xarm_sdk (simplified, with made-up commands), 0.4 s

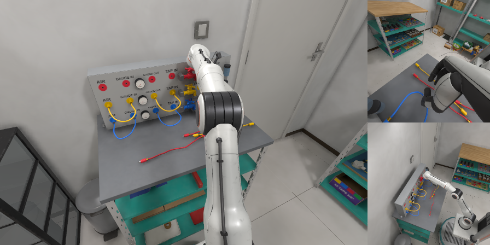R 618 -364 96, 22 -28 -93, -94 -31 -14, 11, tips 24 44 154, 25 90 157, 9 61 105, -14 57 94, -30 55 84. Base. Head -23 38. Camera 21 121 586, 72 -31 -62, -40 -92 0
arm.set_servo_cartesian([618.2, -363.6, 95.7, -171.8, -19.3, -74.7])
arm.set_gripper_position(68)
arm.move_thumb(24.5, 43.5, 154.2)
arm.move_index(24.7, 90.0, 156.8)
arm.move_middle(9.0, 61.5, 105.0)
arm.move_ring(-14.1, 57.2, 93.7)
arm.move_little(-30.4, 55.3, 84.3)
base.move(0.0, 0.0, 0.0)
head.move(-23.5, 38.5)

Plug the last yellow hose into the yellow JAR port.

arm.set_servo_cartesian([558.9, -438.5, 64.8, -178.2, -27.5, -94.6])
arm.set_gripper_position(67)
arm.move_thumb(23.7, 43.4, 154.1)
arm.move_index(24.6, 90.1, 156.5)
arm.move_middle(9.0, 61.3, 104.7)
arm.move_ring(-14.2, 57.2, 93.8)
arm.move_little(-30.0, 55.4, 84.1)
